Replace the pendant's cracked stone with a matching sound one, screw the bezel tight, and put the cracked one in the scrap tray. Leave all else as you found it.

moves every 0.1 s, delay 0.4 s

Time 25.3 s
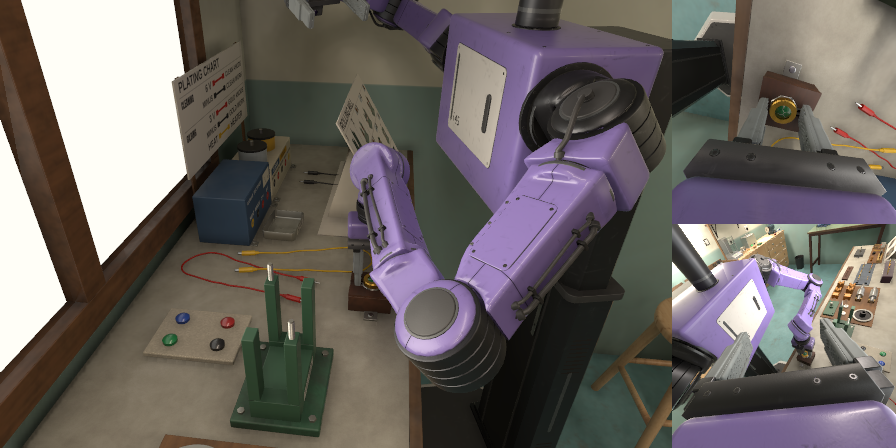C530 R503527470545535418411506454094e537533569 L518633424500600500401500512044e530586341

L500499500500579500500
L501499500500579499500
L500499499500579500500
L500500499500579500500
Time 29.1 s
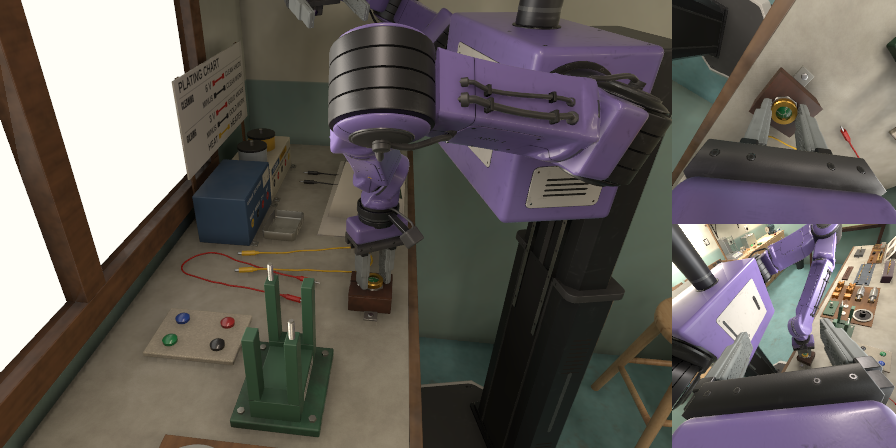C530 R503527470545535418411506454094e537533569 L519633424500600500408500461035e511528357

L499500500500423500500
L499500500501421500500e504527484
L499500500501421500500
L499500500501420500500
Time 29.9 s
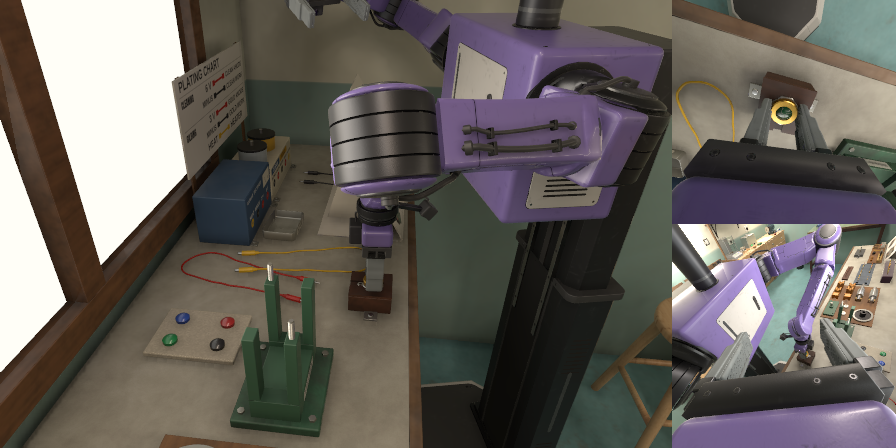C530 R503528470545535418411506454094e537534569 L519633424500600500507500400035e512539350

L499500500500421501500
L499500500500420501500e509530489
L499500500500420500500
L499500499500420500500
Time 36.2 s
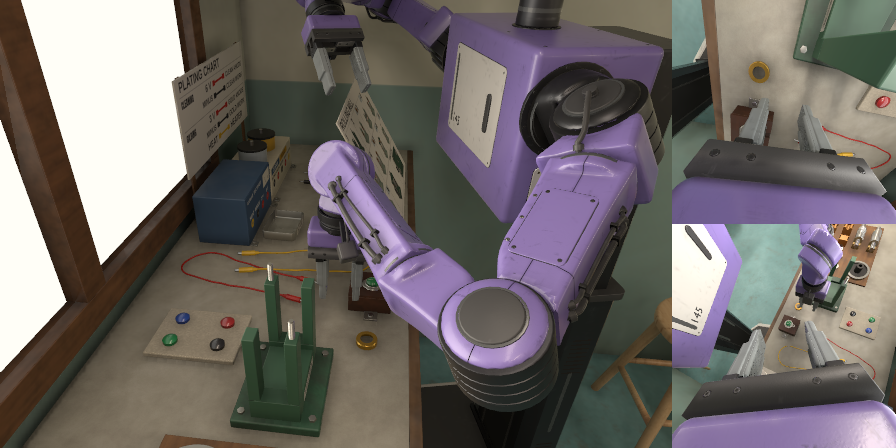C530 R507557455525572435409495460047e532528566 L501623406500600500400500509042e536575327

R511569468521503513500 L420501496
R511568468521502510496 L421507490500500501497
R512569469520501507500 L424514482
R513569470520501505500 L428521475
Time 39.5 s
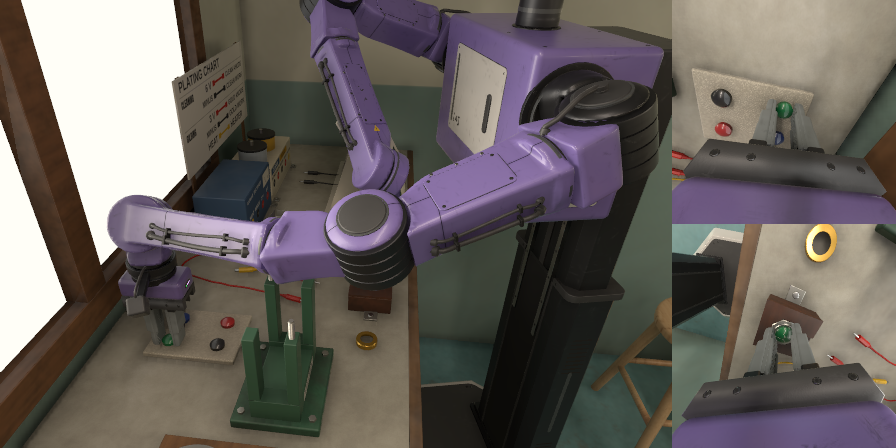C530 R519633424500600500409500458022e499521483 L434640395500600500400500510022e511572365

hold
R500494501
R497486501500502500500
R486474504500507500500 L500500500
R472466508500515501500 L500499500
R456465514499523502500 L500492500
R445470520499531503500 L501482501500500501500
R439476529499537503500e503484541 L507466503501500504500e507496473
R438482536498541504500 L516453507502500509500
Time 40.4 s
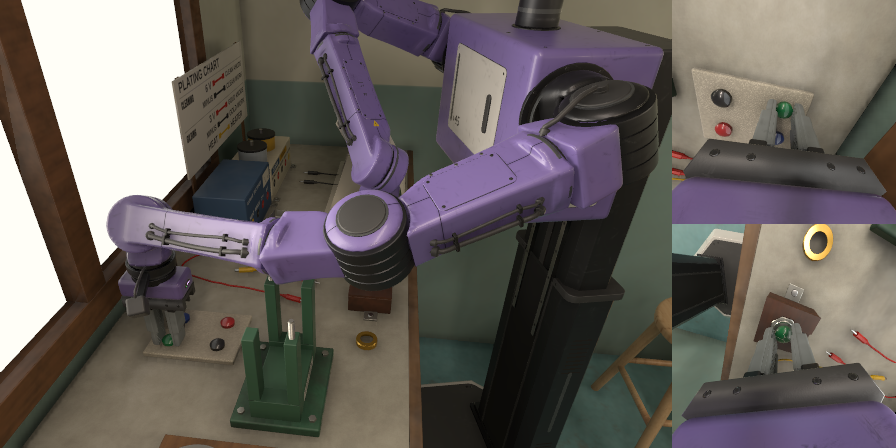C530 R518630424500600500409500459022e499520485 L434640395500600500400500510022e511572365

R442487545498544504500 L528446511503500515500
R447491550497546505500 L540444515504500519500
R451495556496547504500 L551449519504500519500
R455499560496547504500 L559456522505500517500
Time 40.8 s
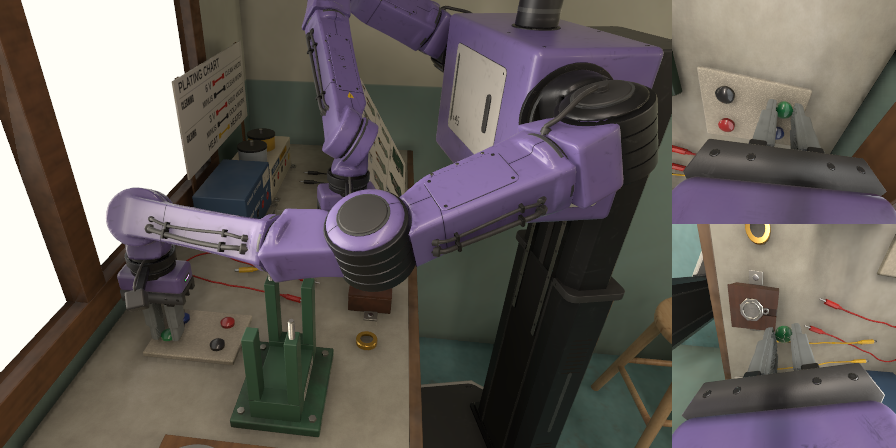C530 R503620430497600499401497486022e499514497 L434636395499600500400499510022e511571362

R459505563495547504500 L565466525505500513500
R465510565495547504500 L569475526504500509500
R473517567495545504500 L573484527504501504500e521506480
R481522567494542504500 L575492527503501500500
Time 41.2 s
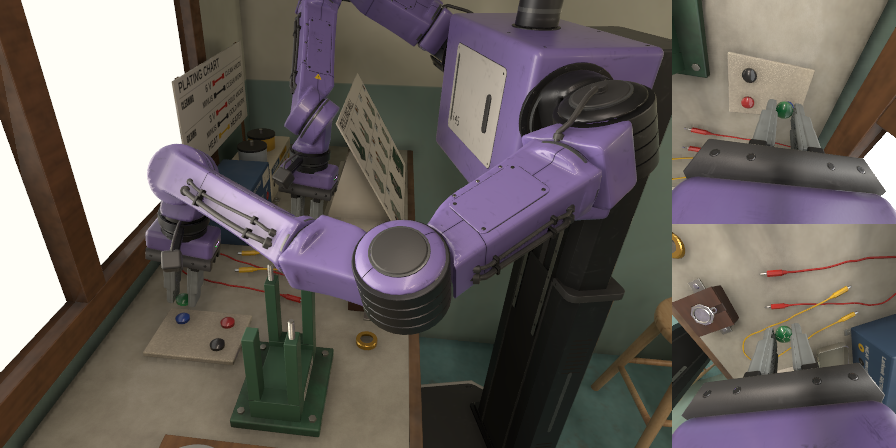C530 R486617444493600498406494533022e501511511 L444620399481598503402481509022e519571344

R489528567494538503500e515511542 L577499527503501496500
R496532563495534503500e514513539 L578505526501500493500
R500533551496526502500e509515529 L578511526500500490500
R502530536497518501500 L578517525498500487500
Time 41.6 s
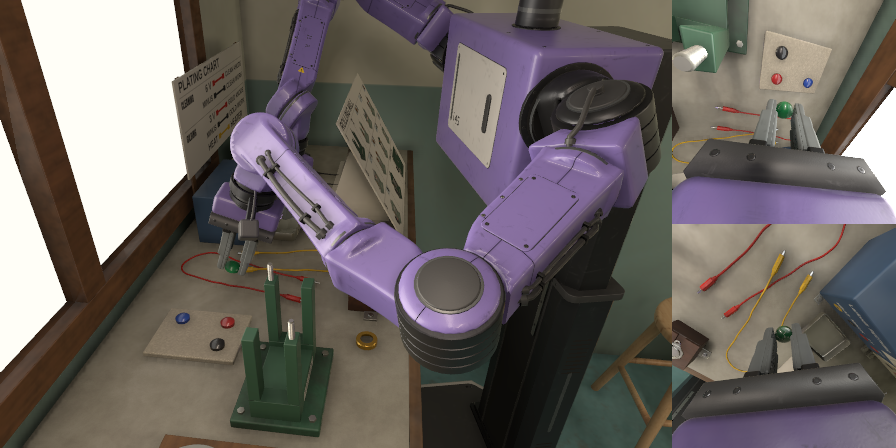C530 R474619463488599497433494574022e504512526 L463611406469595507406468508022e527572334

R502521520 L577522524496500484500
R500512510499505500500 L575526522494500482500
L567527519493500481500
L557525516493501483500
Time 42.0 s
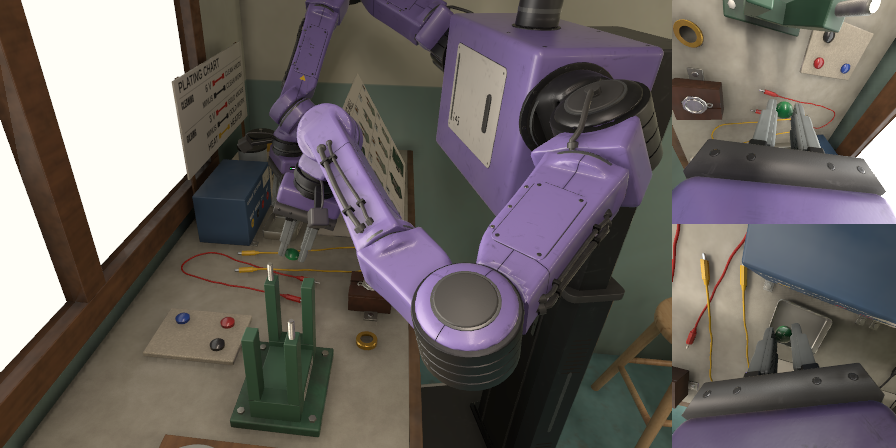C530 R471628482483599497466497594022e508516539 L486611414473596509404472508022e531574332

L538518511495501488500
hold
L509504502499500497500
hold
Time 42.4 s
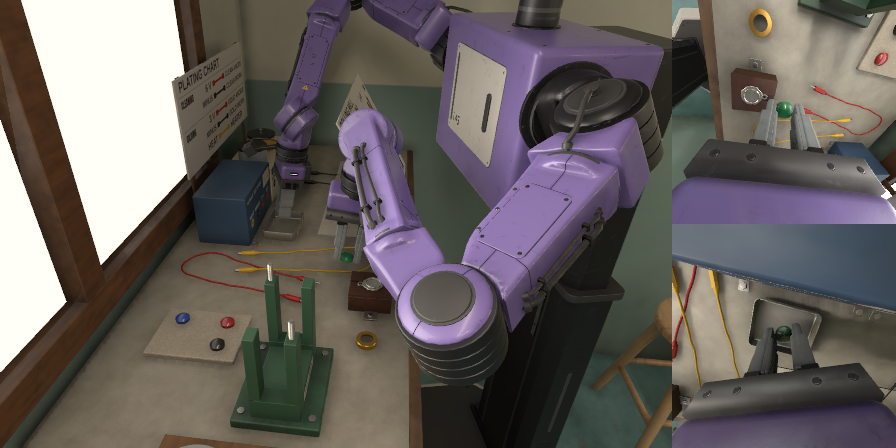C530 R472633488483598497474499597022e509519542 L509618421489599504401488509022e528578337

hold
hold
L500509501
L500519501
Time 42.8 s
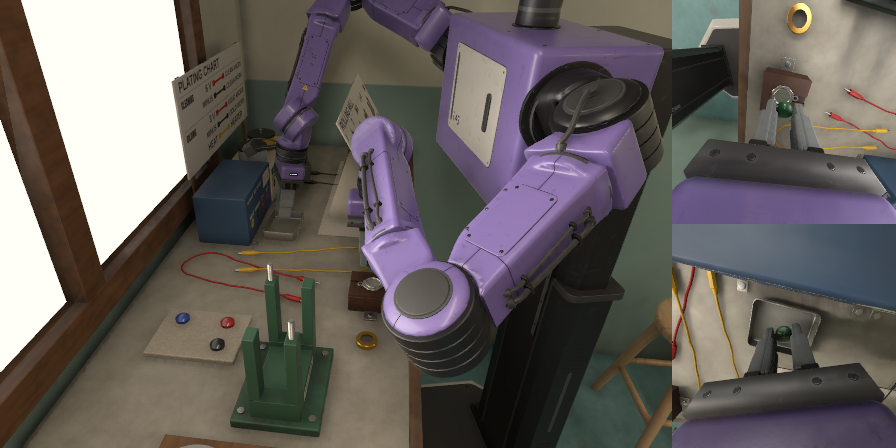C530 R472633488483598497474499597022e509519542 L518622424499600500400499510022e526580341

L500526500
L500527500500500500500
L500521499
L500514500
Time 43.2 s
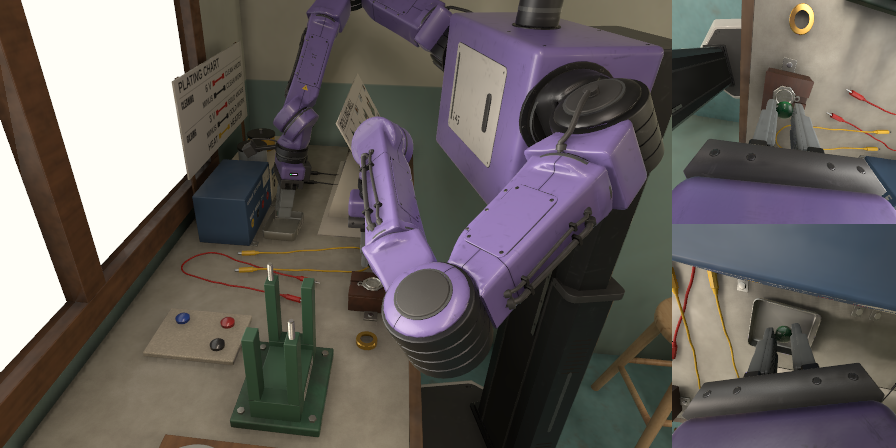C530 R472633488483598497474499597022e509519542 L519623424499600500400499510022e526580341

L499508500
L500506500
L500504500
hold
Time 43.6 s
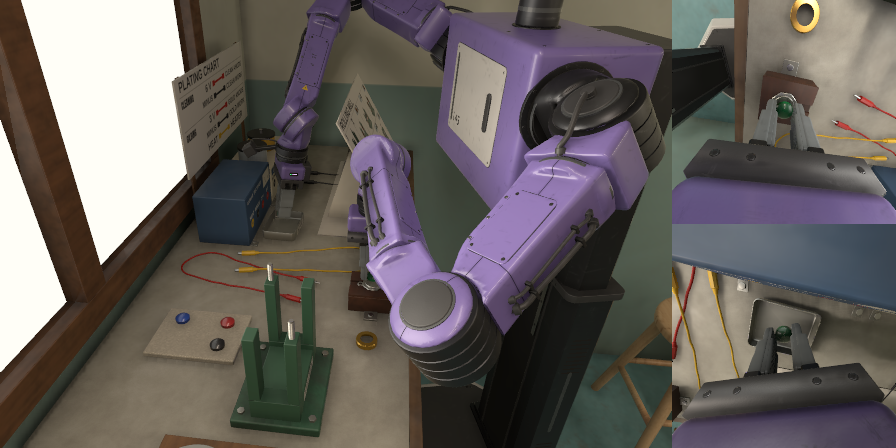C530 R472633488483598497474499597022e509519542 L519631424500600500400500510022e529584341

hold
hold
L500500500500500500514
L500500500500500500508
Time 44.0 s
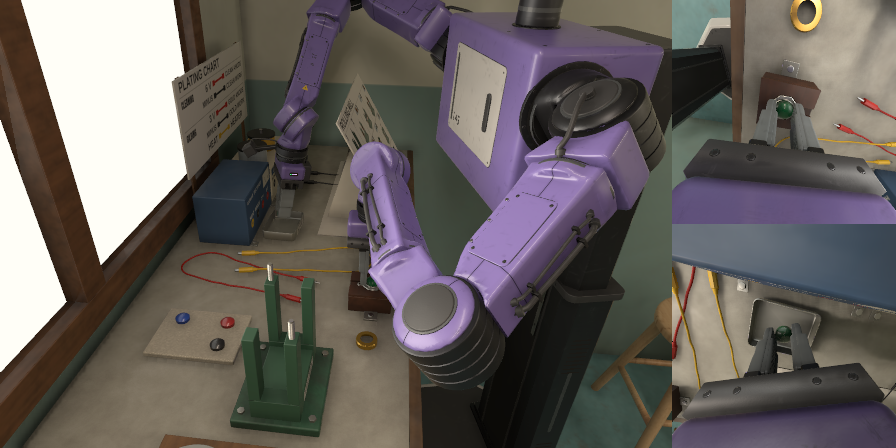C530 R472633488483598497474499597022e509519542 L519633424500600500400500510022e530584341

hold
hold
L500499500
L500493499
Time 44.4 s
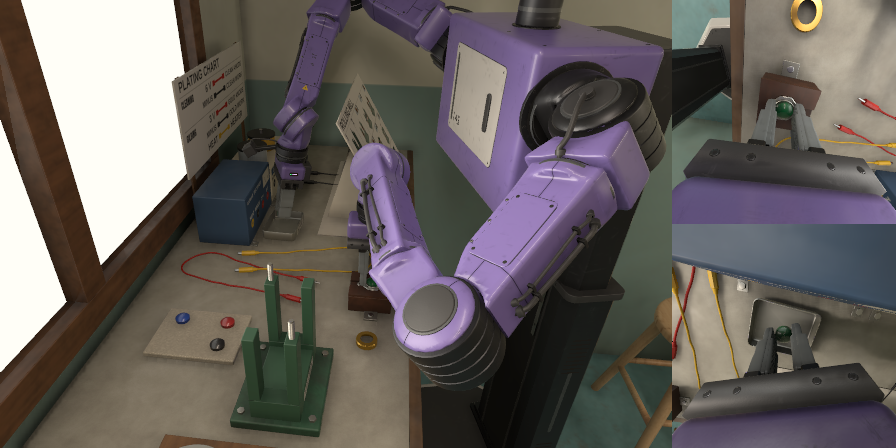C530 R472633488483598497474499597022e509519542 L518633424500600500400500510036e530585341

L500485497500500500504
L498475485
L496469471500500500506
L493475454
L492489442500500500506e539481453
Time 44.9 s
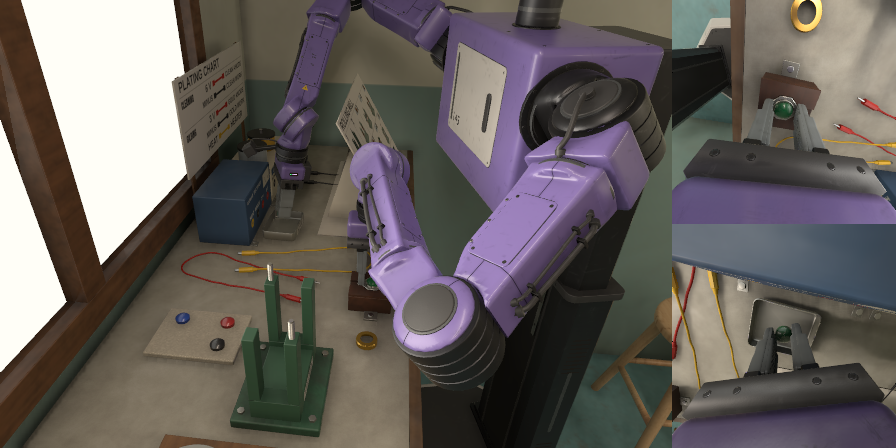C530 R472633488483598497474499597022e509519542 L519632424500600500400500510031e530584341

L492511440
L493528444
L495536458
L496535473499500500500
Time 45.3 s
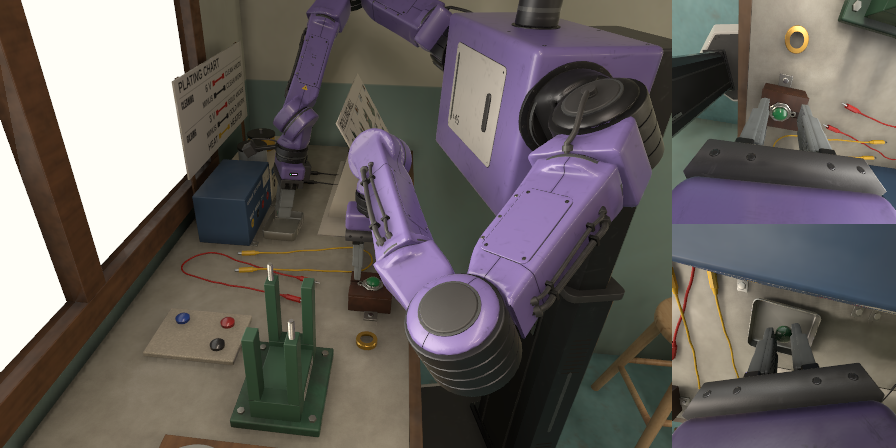C530 R471634488483598497474499597022e509519542 L517624415500600500400500510047e531579335

R500500500 L498525486
hold
L500506498
hold
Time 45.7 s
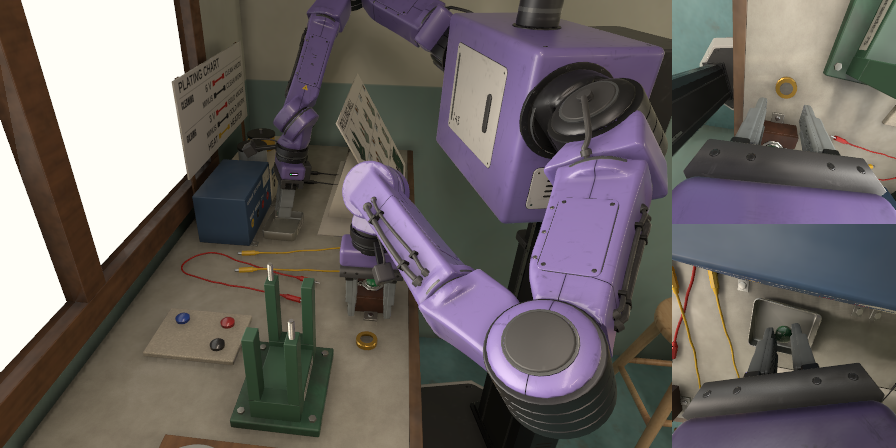C530 R472633488483598497474499597022e509520542 L515631399500600501400500510047e546576322

hold
L500500500
L500501500
L500508500
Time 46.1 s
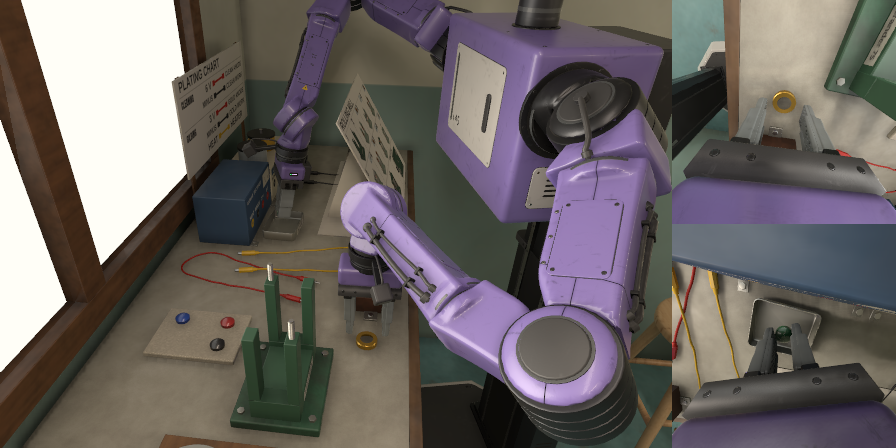C530 R472633488483598497474499597022e509519542 L515636397500600500400500510047e549576321

L499516500
L499519500
L500518500
L500512500
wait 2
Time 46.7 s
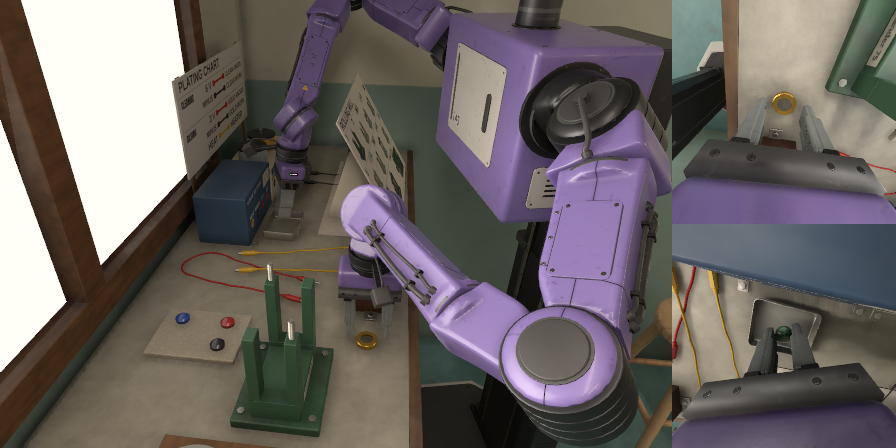C530 R472633488483598497474499597022e509519542 L515638397500600500400500510047e549577321

hold
hold
L500500500500500500460
L500500500500500500460
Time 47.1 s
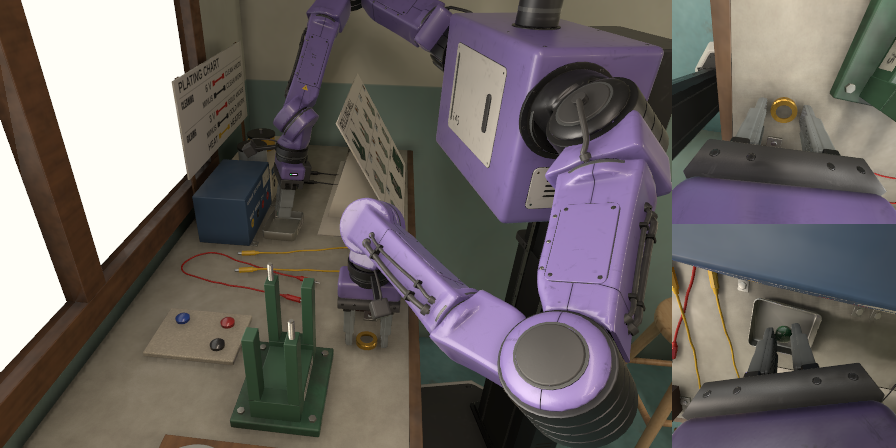C530 R472633488483598497474499597022e509519542 L514643397500600500400500510047e550579321

L500500500500500500460
L500500500500500500490
L500500500500500500490
L500500500500500500490
hold
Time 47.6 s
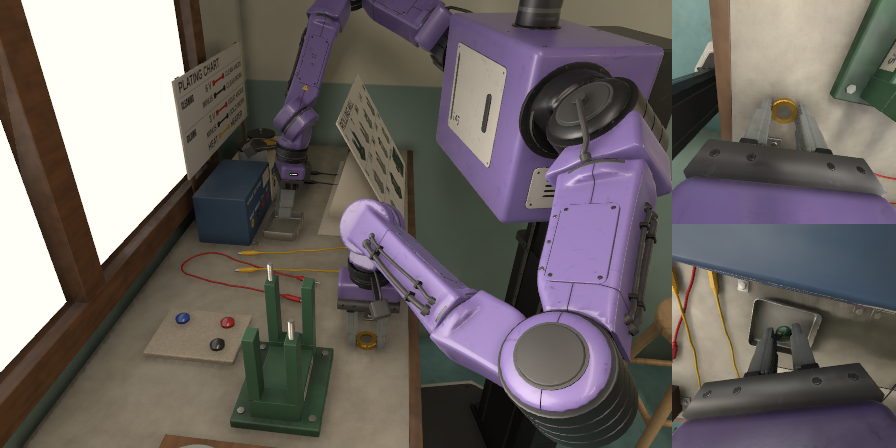C530 R472633488483598497474499597022e509519542 L514643397500600500400500510035e550579321

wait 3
L500494500
L500486501
L501472504500497500500
L502462510500492500500
L504460525500481500500
L506466541500469500500
L508478554500458500500e462527542
L509488561500453500500e463534552
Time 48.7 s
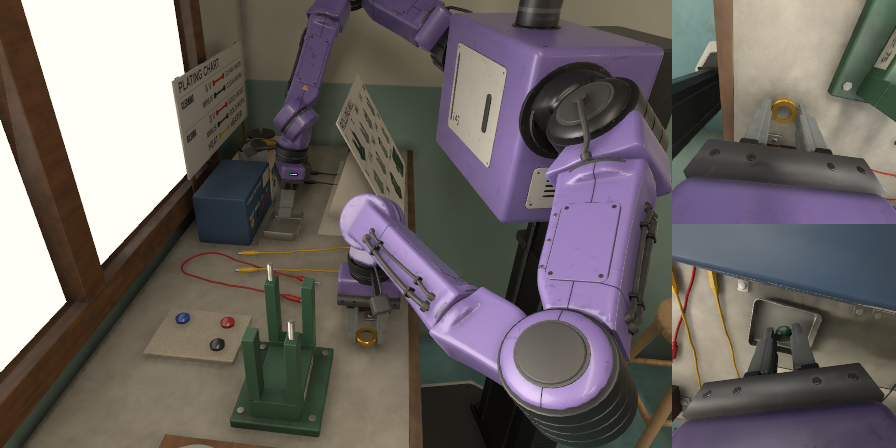C530 R472633488483598497474499597022e509519542 L514640397500600500400500509035e549578321

L509496557500456500500
L508499548501463500500
L506500532501475500500
hold
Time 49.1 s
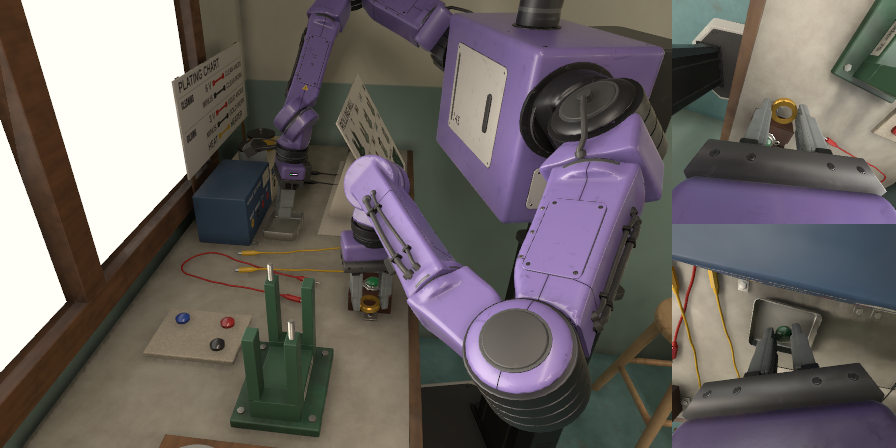C530 R472633488483598497474499597022e509519542 L516629407500600500401500483035e541580327

hold
L501500502
hold
hold
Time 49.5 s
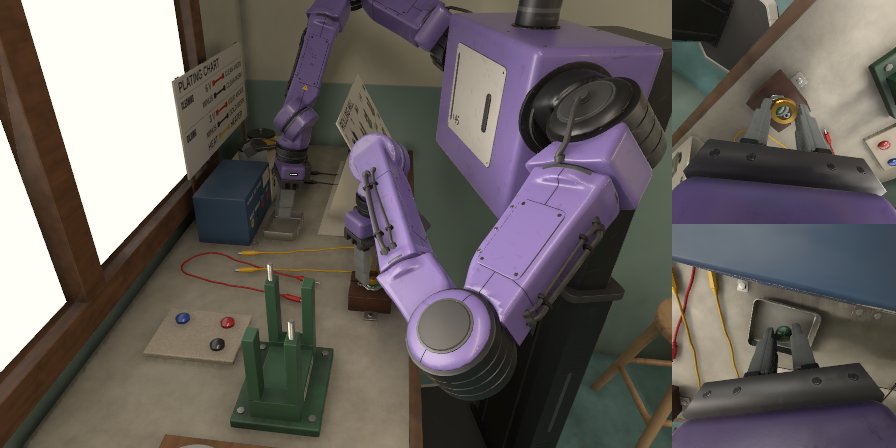C530 R472633488483598497474499597022e509519542 L518628422500600499417500444035e533588341

L500506500
L500512500
L500515500
L500513500e508509502
hold
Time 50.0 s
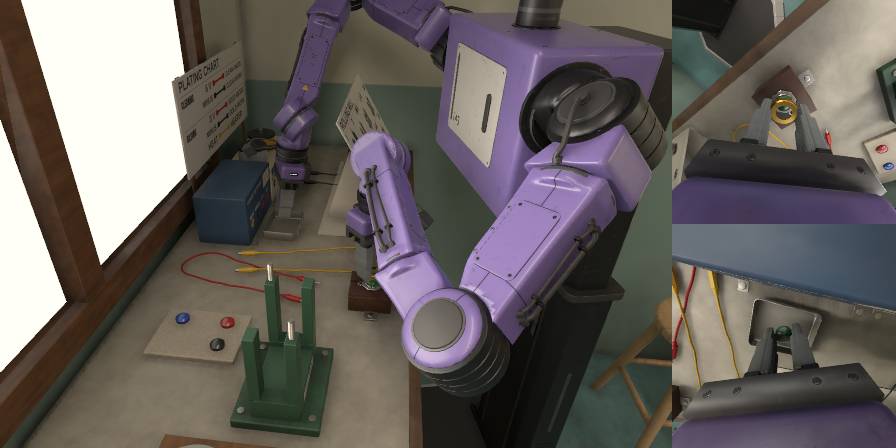C530 R472633488483598497474499597022e509519542 L519628424500600500420500440035e532590343

hold
L500501500
hold
hold
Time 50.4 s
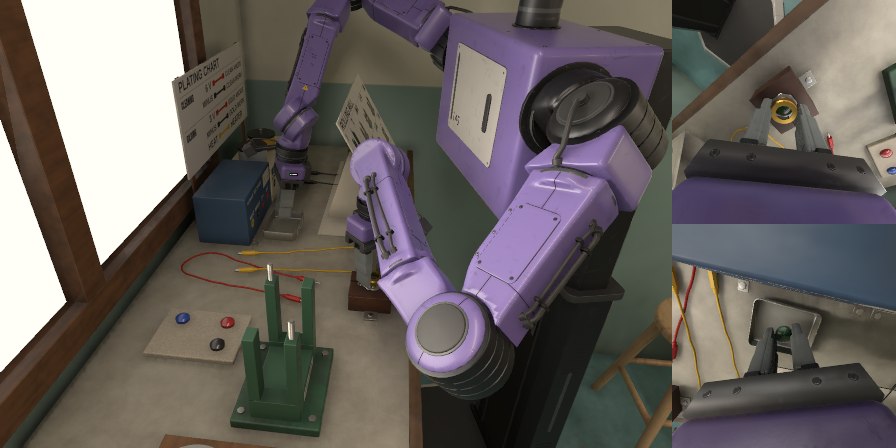C530 R472633488483598497474499597022e509519542 L518632424500600500420500440035e534591343

L500500500500518500500
L500501500499536500500
L500501500499557500500
L500501500500568500500
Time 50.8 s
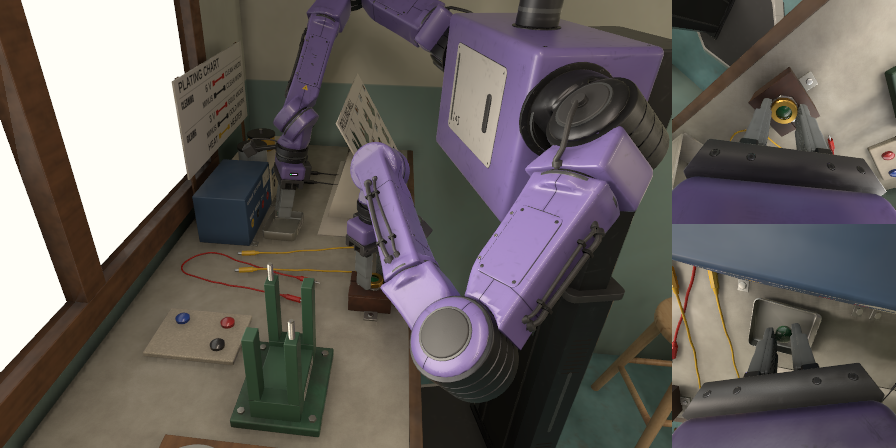C530 R472633488483598497474499597022e509520542 L519633424500600500420500440035e535592343

L500501500500575500500
L500501500500578500500
L500501500500579500500
L500501500500579500500
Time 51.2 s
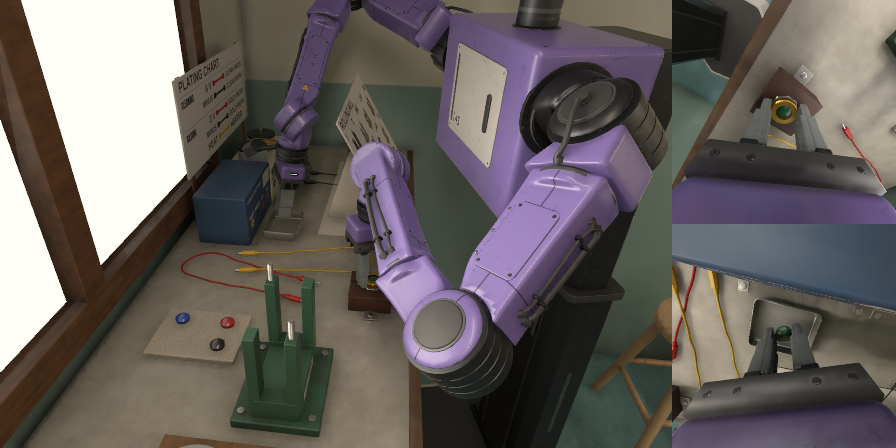C530 R472633488483598497474499597022e509520542 L519633424500600500404500473035e533590342

L500501500500579501500e486474498
L500501500500579501500
L500501500500579501500
L500501500500579500500
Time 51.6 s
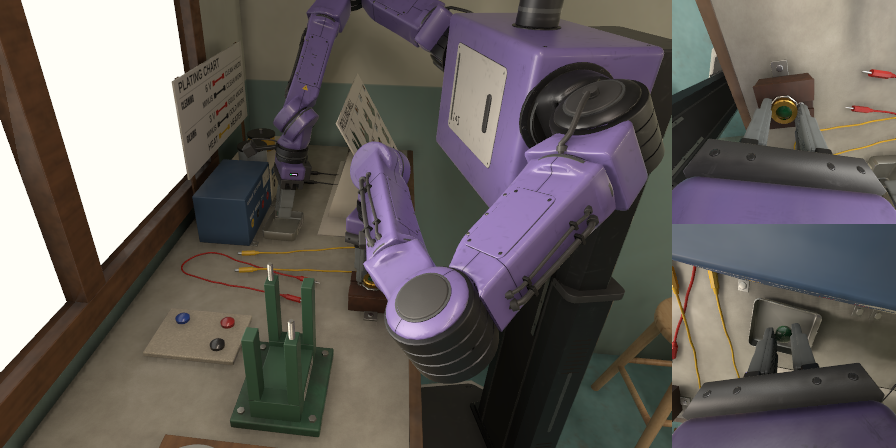C530 R472633488483598497474499597022e509520542 L519633424500600500414500552035e527581341

L500501500500580500500
L500501500500580500500e488473503
L500501500500580500500
L500501500500579500500
